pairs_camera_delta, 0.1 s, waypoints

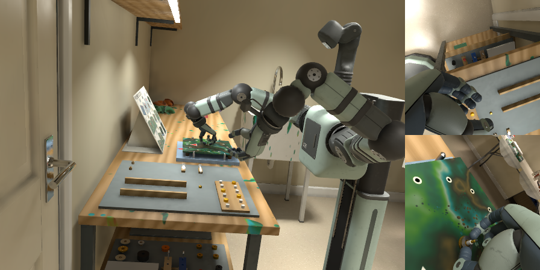R 25 51 1672, -10 96 25, 98 5 20, 7, tips 15 25 90, 15 52 92, 6 38 52, -8 36 47. L 79 22 905, -62 -1 78, -6 -100 -6, 25, tips 12 -21 105, 18 -58 106, 4 -58 106, -10 -58 102. Base. Camera 500, 9 -97 -24

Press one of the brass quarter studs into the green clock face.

R: position x=+0 y=+1 z=+0 rotation rx=+1.8 ry=-16.1 rz=-4.0 grip=+5 thumb thumb_x=+0 thumb_y=-4 thumb_z=+0 index index_x=+0 index_y=+4 index_z=+0 middle middle_x=+0 middle_y=+0 middle_z=+0 ring ring_x=+0 ring_y=-1 ring_z=+1 | L: position x=+0 y=+0 z=+0 grip=+1 thumb thumb_x=+0 thumb_y=+0 thumb_z=+0 index index_x=+0 index_y=+0 index_z=+0 middle middle_x=+0 middle_y=+0 middle_z=+0 ring ring_x=-1 ring_y=+0 ring_z=+0 | base forward=+0 left=-1 turn_left=+0.0
